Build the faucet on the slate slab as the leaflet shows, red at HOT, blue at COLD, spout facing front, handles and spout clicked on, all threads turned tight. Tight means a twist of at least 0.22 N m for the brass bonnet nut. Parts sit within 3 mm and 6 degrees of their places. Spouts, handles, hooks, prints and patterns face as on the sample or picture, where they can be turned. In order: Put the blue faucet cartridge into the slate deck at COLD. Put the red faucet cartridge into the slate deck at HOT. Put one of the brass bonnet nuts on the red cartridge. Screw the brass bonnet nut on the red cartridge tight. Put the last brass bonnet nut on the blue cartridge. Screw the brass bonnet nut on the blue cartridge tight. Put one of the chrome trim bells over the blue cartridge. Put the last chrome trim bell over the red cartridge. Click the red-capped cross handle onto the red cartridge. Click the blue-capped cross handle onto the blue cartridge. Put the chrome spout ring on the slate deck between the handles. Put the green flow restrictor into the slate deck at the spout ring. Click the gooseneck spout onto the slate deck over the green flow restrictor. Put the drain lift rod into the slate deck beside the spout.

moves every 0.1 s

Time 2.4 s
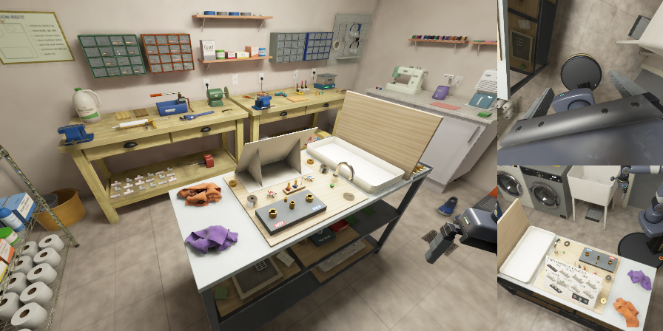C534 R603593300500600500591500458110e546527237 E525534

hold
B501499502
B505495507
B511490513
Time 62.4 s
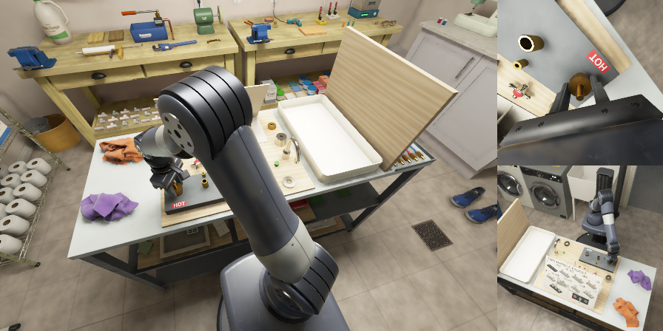C551 R433650343500600500476500403040e485537303 E483552

hold
hold
R501499500500502500515
hold
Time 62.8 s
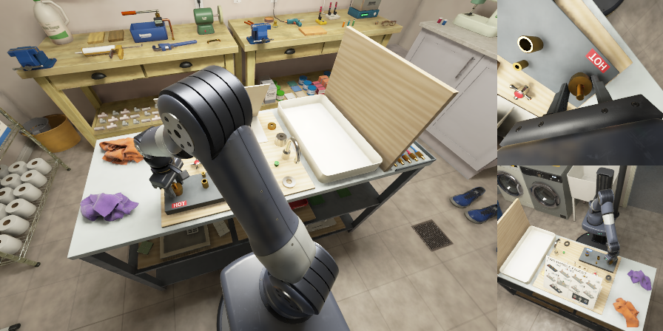C551 R433650343500600500474500403050e485537303 E483552

hold
hold
R502498499
R503491499
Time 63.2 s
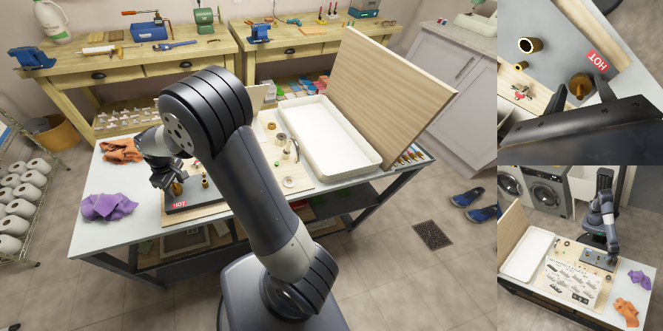C551 R434650343500600500474500404055e485537303 E483552

R507482499500501501505
R524479500
R543482501499498501500
R554488509499484502500
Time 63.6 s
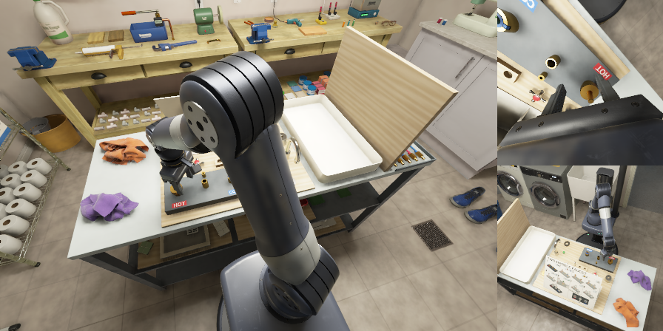C551 R443643343499600499474499403060e493532300 E483552

R558493517501468503500
R558497522502459503500
R557498524503455502500
R556499527504453502500
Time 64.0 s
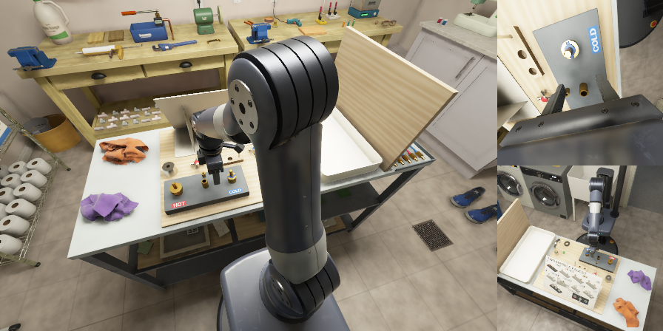C551 R470641354494600500537503407060e507527299 E483552

R553500528505453502500
R551501531506453501500
R548502535507452500500
R545503541508450500500
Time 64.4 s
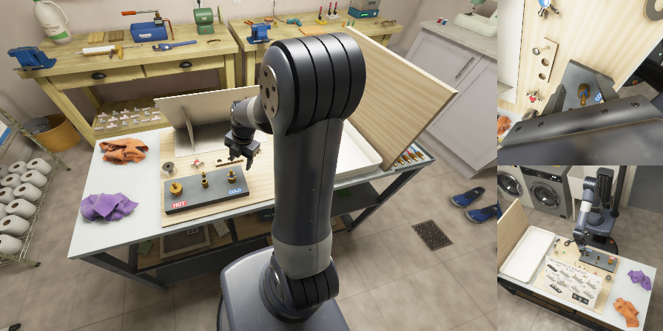C551 R492641368491599504588510454060e515527303 E483552

R543505545508449500500
R538506549509449499500
R535507553510449498500
R529507555511452497500
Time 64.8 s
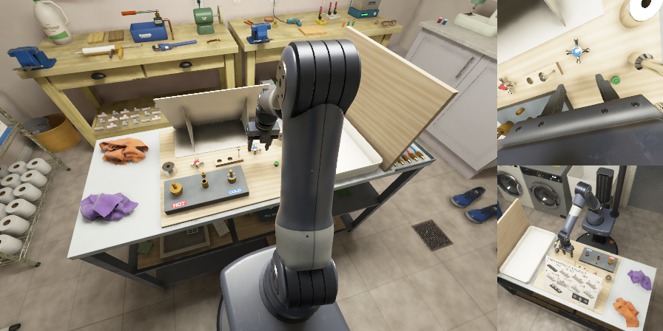C551 R508644390487599509596510528060e521533316 E483552

R525508558511453497500
R522509559511454496500
R522509558511456496500
R520509556509461498500
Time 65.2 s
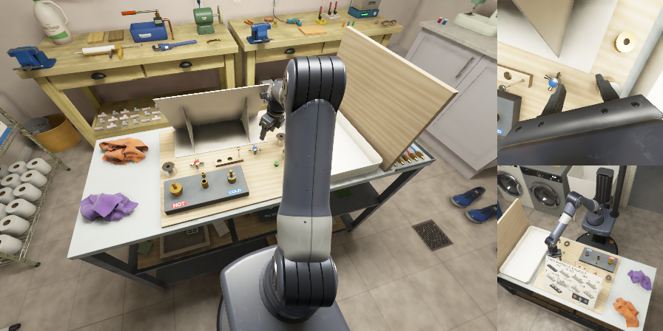C551 R516647412484598514564499577060e526545332 E483552

R519509554507465499500
R518509551505471500500
R517508547502478503500
R514506536498488504500
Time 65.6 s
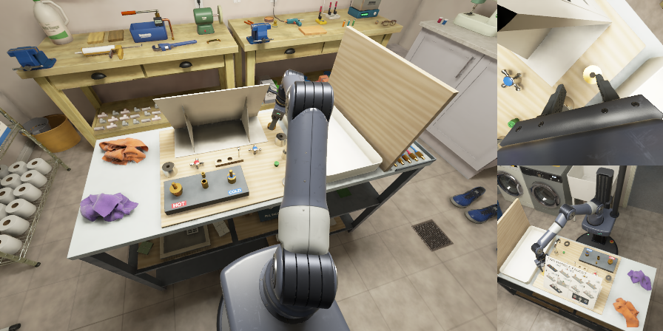C551 R525652436476597510523495597060e532565348 E483552

R510504524496496504500
R505501512497499503500
hold
hold
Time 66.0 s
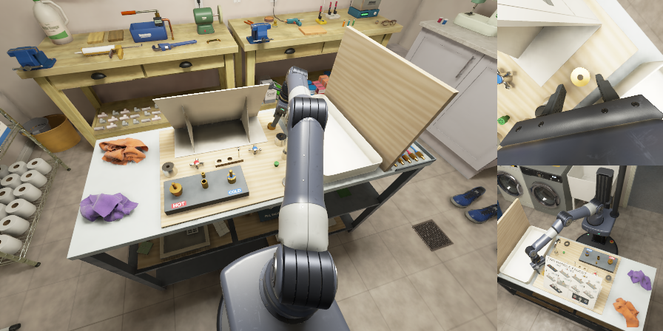C551 R527653441473596506521500598060e535579355 E483552

R499498499
hold
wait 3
R499498499
hold
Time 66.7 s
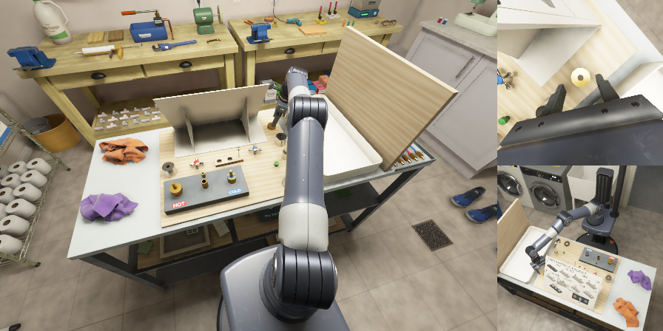C551 R527653441473596506522500598060e535579354 E483552

hold
hold
R499506499
R498513500
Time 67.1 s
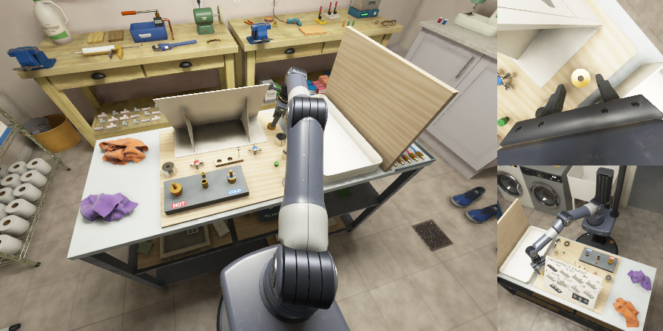C551 R526654441473596506522500598060e534579355 E483552

R496517501
R496517501
R497514500
R498509500500500500477
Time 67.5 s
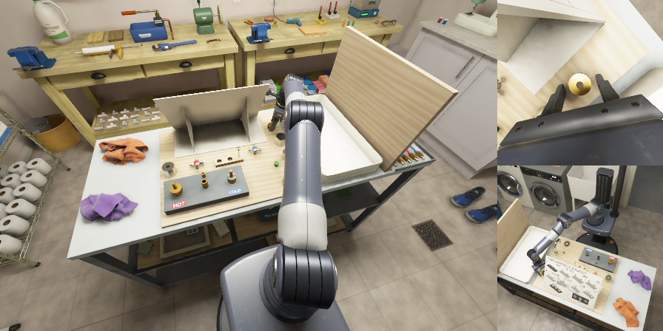C551 R525661441473596506522500598060e534583356 E483552

R498504499
hold
hold
hold
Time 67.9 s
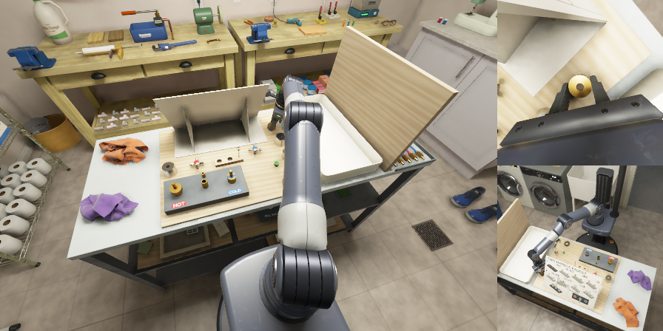C551 R524662441473596506522500598040e533584356 E483552

hold
R501497499
R502490499500500500496
R504480498
R507466497
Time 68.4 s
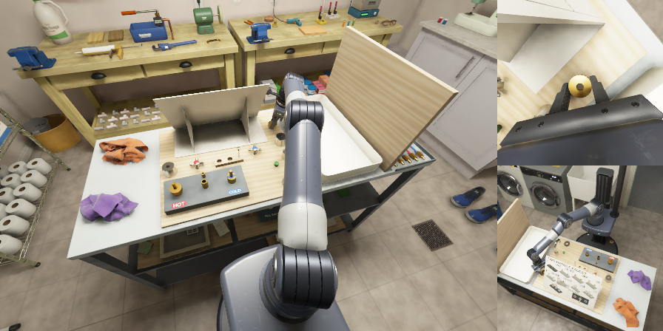C551 R525659441473596506522500598040e534582355 E483552

R509455494
R503451485
R495454475500498500500
R488467460500496500500
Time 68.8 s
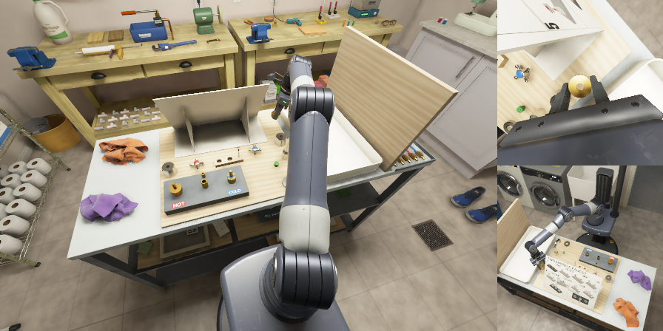C551 R526639435473596506521500598040e534567349 E483552

R486483447499496500500
R484493441499496500500
R484497440499495500500
R481500441499495500500
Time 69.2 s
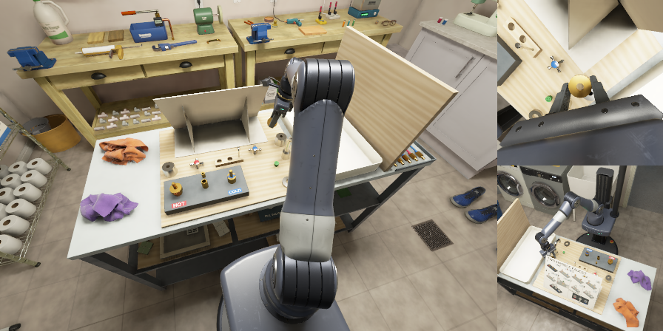C551 R520634412473596504514500599040e530545332 E483552

R478500443500495500500
R473499445500495500500
R470499447499495500500
R466500450499495500500
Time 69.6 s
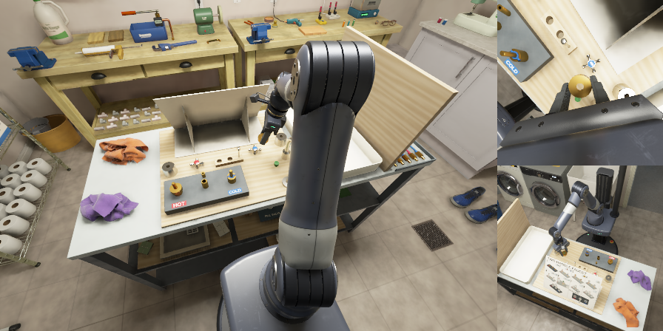C551 R509634389473596503507499600040e525533316 E483552

R463500453499495500500
R461499455499495500500
R460499457499496500500
R462500461500496500500
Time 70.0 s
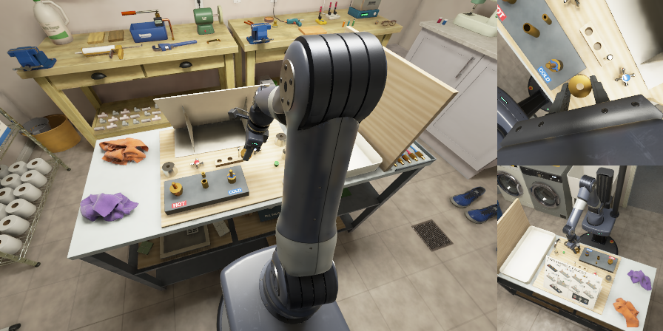C551 R492634369473596500501500600040e520527303 E483552

R466502465500496501500
R476504474
R486504484499498500500
R494502493500499500500
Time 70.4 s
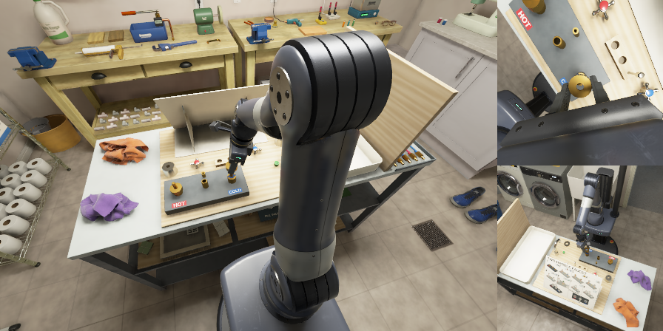C551 R481636358473596499496500600040e517525297 E483552

hold
hold
R501500500
hold
hold
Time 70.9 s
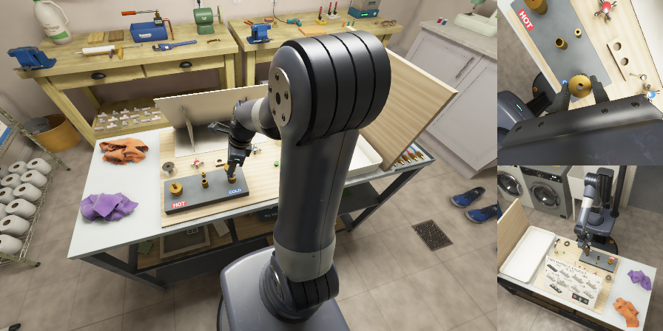C551 R480636357473596499496500600040e517525297 E483552

hold
hold
hold
R501500500
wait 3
R501503500500500501500
R501508499
R501512499
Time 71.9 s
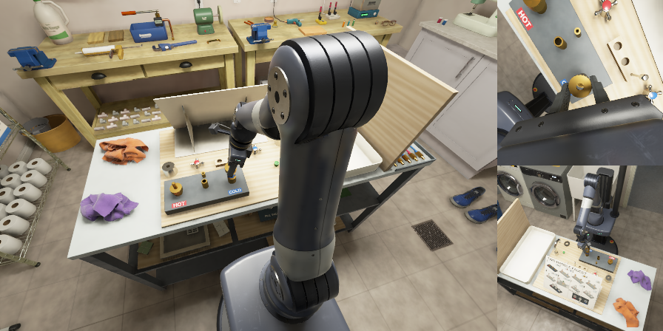C551 R481638357472596499496500600040e517525298 E483552

R500513500
R500515500
R501516500
R501513499
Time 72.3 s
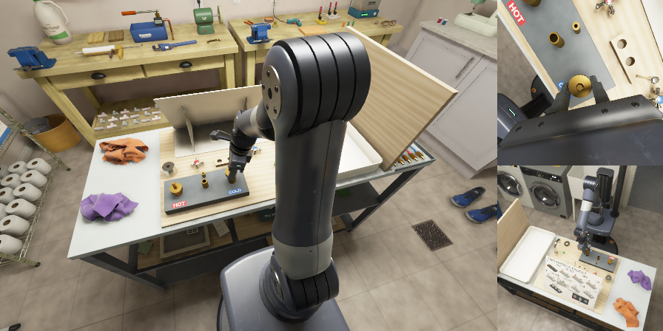C551 R481645357472596499496500600040e515527303 E483552

R501510499
R500507500
R500506500
hold
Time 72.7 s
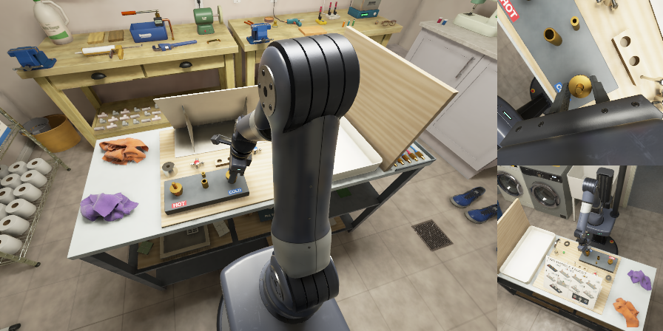C551 R481649357472596499496500600040e514528306 E483552

R501501500
hold
hold
R501500500
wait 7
R501500500500500500513
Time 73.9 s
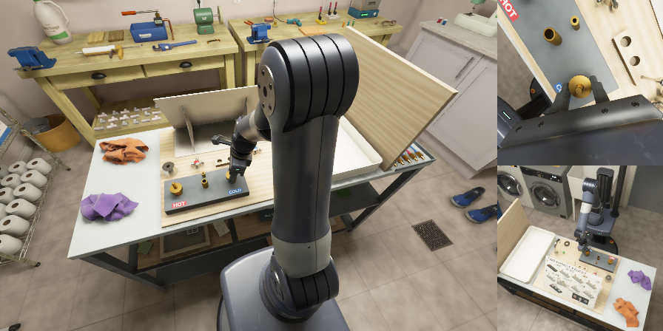C551 R481649357472596499496500600040e514528306 E483552

hold
hold
hold
R500499499501499500500
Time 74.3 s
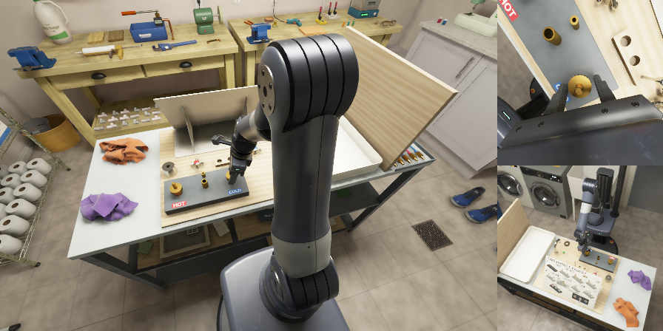C551 R481649357472596499496500600053e514528306 E483552

R500499499502493498500
R501500500504485495500
R502500500506475491500
R502500499507467488500
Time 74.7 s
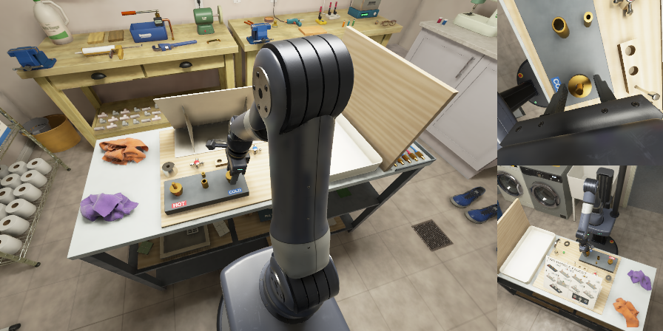C551 R481649357479598499475496597053e513528305 E483552

R501500499506464487500
R501500500504465488500
R502500500502474491500
R502501500501483494484
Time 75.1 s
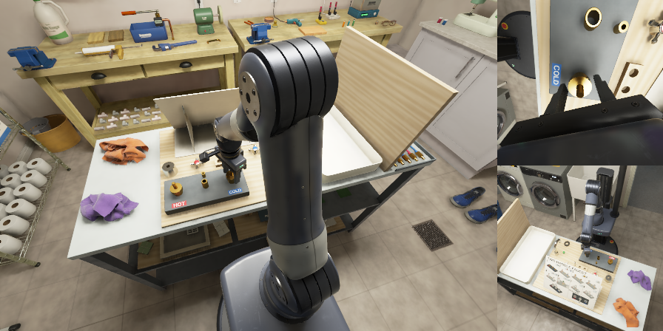C551 R481649357498600500430499571053e509529305 E483552

R501500500501492497500
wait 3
R500499500500500501494
hold
hold
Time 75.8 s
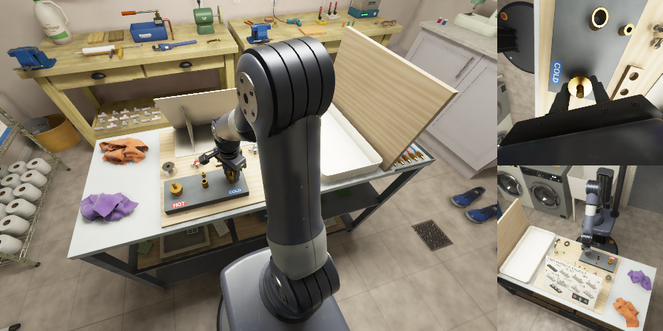C551 R481649357500600500427500568041e508529305 E483552

R500499500500524501500
R500499500500549500500
R500499500500558500500
R500499500500559500500
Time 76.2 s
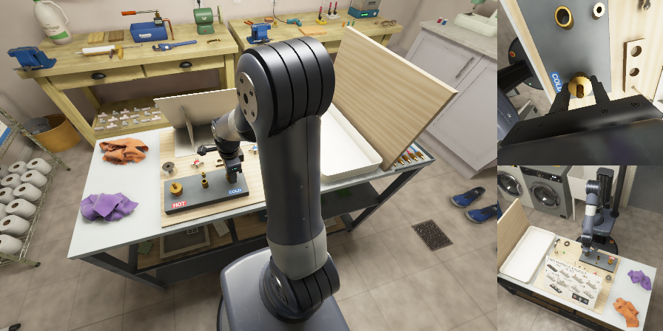C551 R481649357500600500474500597041e508529305 E483552

R500499500500560500500
R500499500500559500500
R500499500500559500500
R500499500500559500500
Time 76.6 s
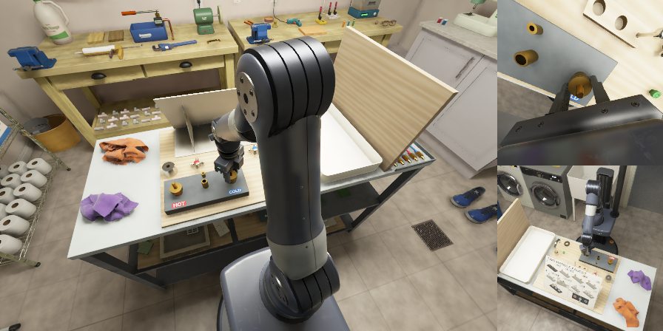C551 R481650357500600500558500581041e508529305 E483552

R500499500500558500500
R500499500500558500500
R500499500500559500500
R500499500500559501500
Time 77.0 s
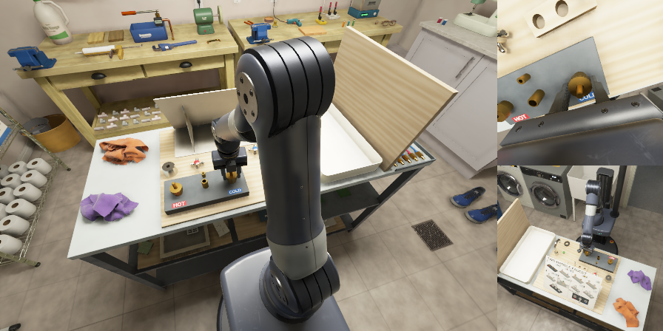C551 R481650357500600501600500508041e508529305 E483552

R500499500500559501500
R500499500500559500500
R500499500500559500500
R500499500500559501500
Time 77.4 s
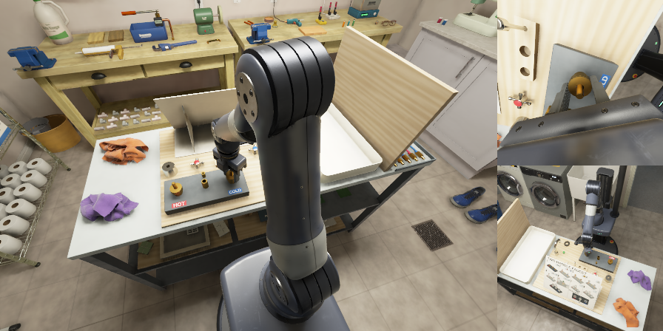C551 R481650357500600501577501437041e508529305 E483552

R500499500500559501500
R500499500500559501500
R501499500500559500500
R501499500499559500500
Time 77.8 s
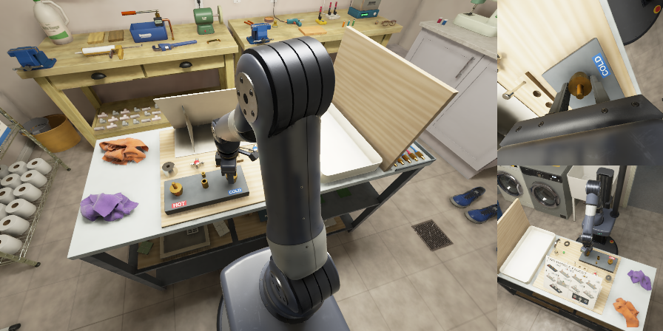C551 R481650357500600501490501400041e508529305 E483552

R501499500500559501500
R500499500500555501500
R500499500499535500500
hold
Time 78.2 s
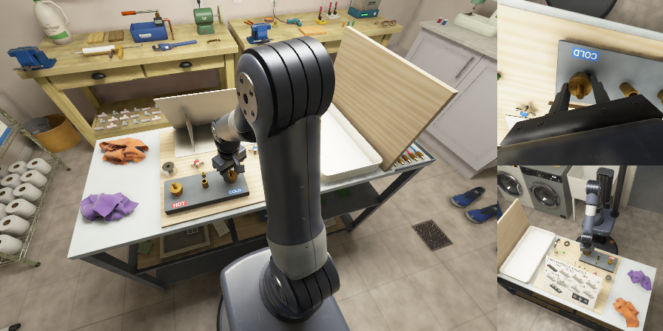C551 R481650357499600501428500430041e508529305 E483552

hold
R500499500500500501500
hold
hold
R500499500500491501510
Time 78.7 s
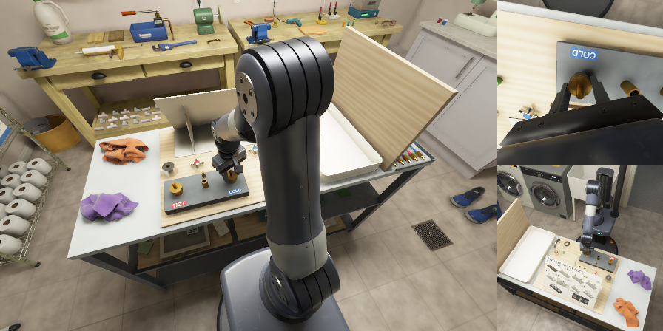C551 R481650357500600501425500434041e508529305 E483552

R500499500500479501509
R501499500500463501500
R501500499500451500500
R501500499500445500500
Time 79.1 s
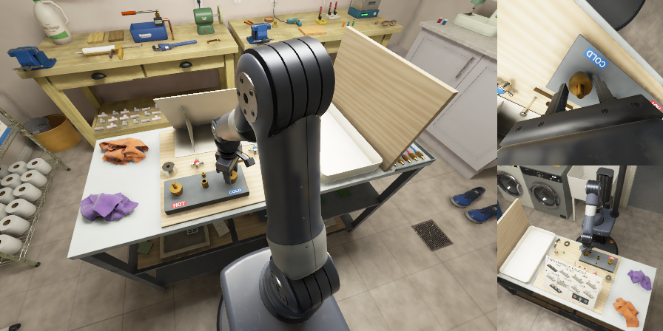C551 R481650357499600501465500406050e508529305 E483552

R501500499500443500500
R501499499500443500500
R501499499500442500500
R500500500500442501500
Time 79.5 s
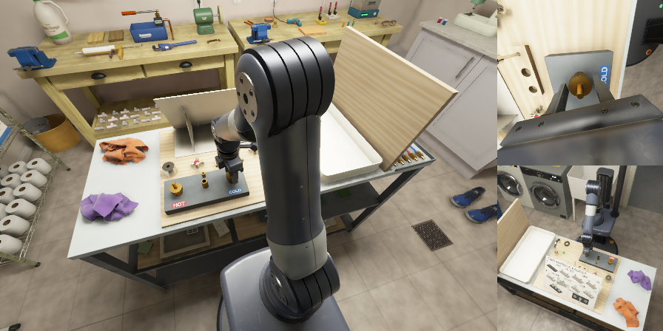C551 R481650357499600500557501418050e508529305 E483552

R501500500500443501500
R501500500501443500500
R501499499501444500500
R500499499500443500500
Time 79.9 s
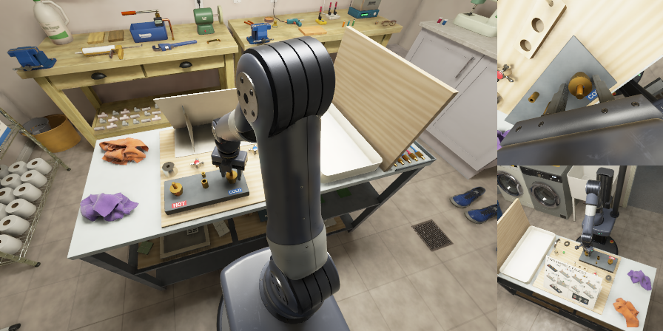C551 R481650357499600501599501488050e508529305 E483552

R500499500500443500500
R501500500500443500500
R501500500501444500500
R501500499501443500500
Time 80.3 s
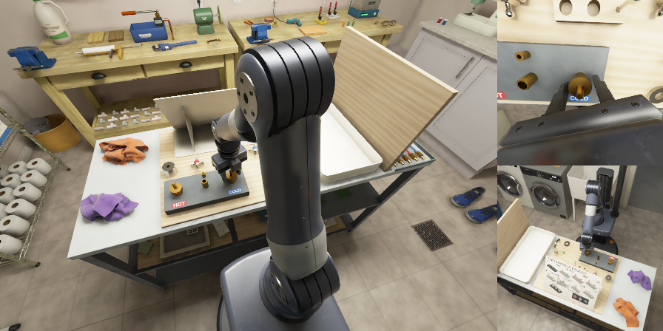C551 R481650357499600501575500567050e508529305 E483552

R501499499500442500500
R500499500500443500500
R500500500500443500500
R501500500500443500500
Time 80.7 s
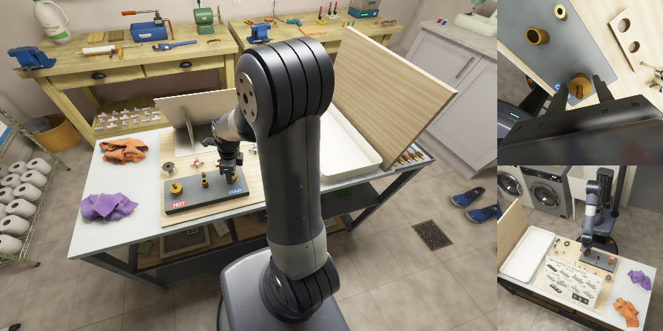C551 R481650357499600500499500600050e508529305 E483552

R501499500501444500500
R501499499501443500500
R501500499500443500500
R501500500500444500500
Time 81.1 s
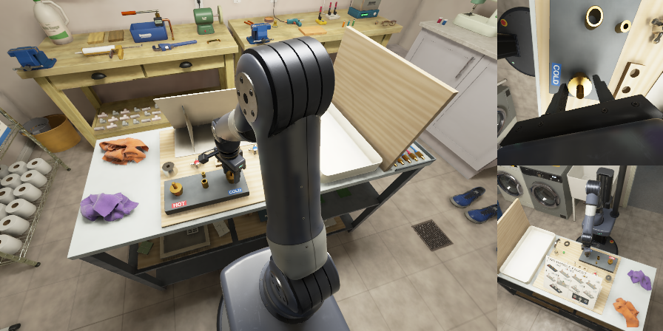C551 R481650357499600500431499573050e508529305 E483552

R500499500500446500500
R500499499500459500500
R501500499500476500487
R501500500500489501500
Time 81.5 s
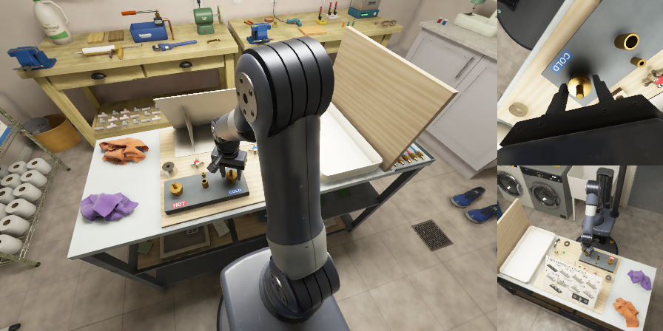C551 R481650357500600500402500519044e508529305 E483552

hold
R500499500
hold
R500499500501500500495
hold
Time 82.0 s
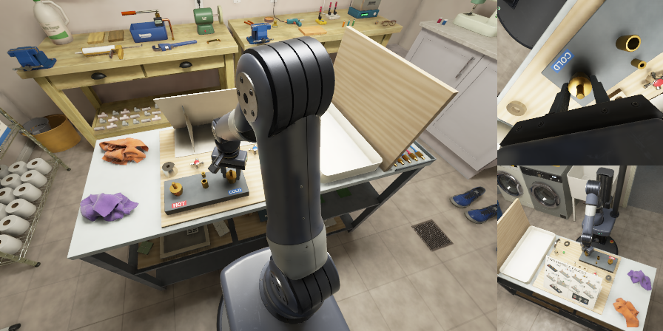C551 R481650357499600500402499518040e508529305 E483552

hold
R500499500500523500500
R500499500500546500500
R500499500500556500500
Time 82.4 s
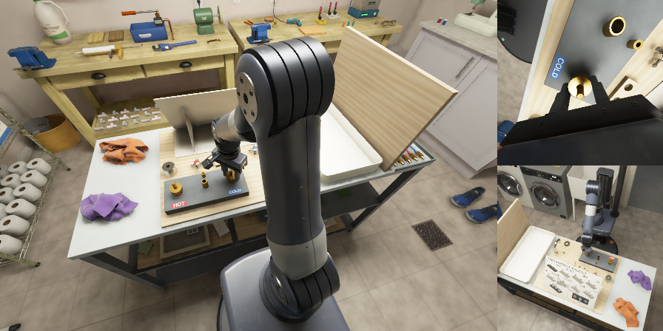C551 R481650357499600501418499557040e508529305 E483552

R500499500500556500500
R500499500500556500500
R500499500500557500500
R500499500499556500500
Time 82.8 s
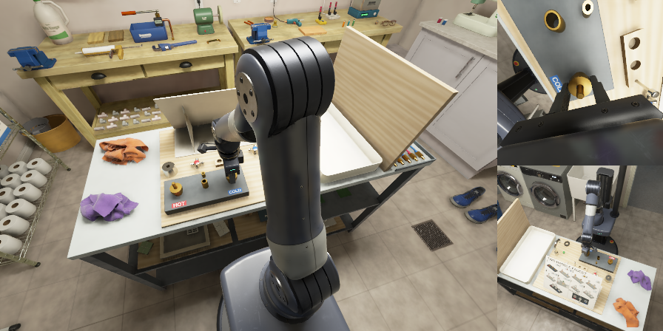C551 R481650357500600501487499599040e508529305 E483552

R500499500499556501500
R500499500500557501500
R500499500499556500500
R500499500499556500500
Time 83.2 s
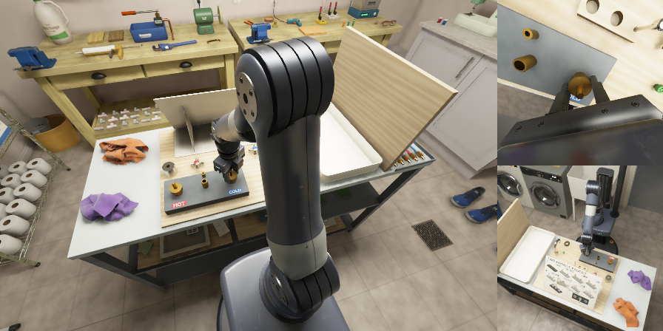C551 R481650357500600500564500577040e508529305 E483552

R500499500500555501500
R500499500500556501500
R500499500500555501500
R500499500500555501500
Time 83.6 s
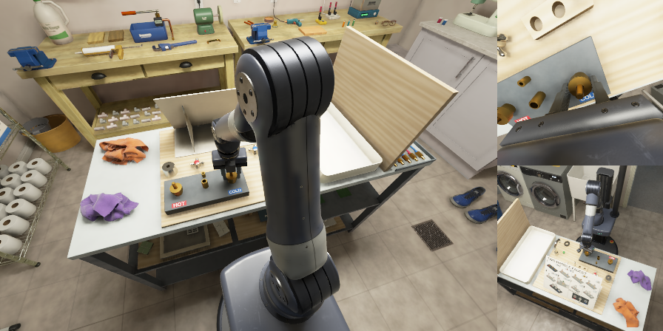C551 R481650357500600501600500505040e508529305 E483552

R500499500500556501500
R500499500500556501500
R500499500500555501500
R500499500500555501500
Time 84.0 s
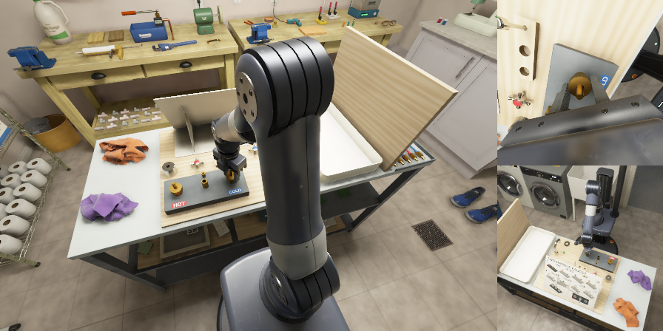C551 R481650357500600501578501437040e508529305 E483552

R500499500500556501500
R500499500500556500500
R500499500500556500500
R500499500500556500500
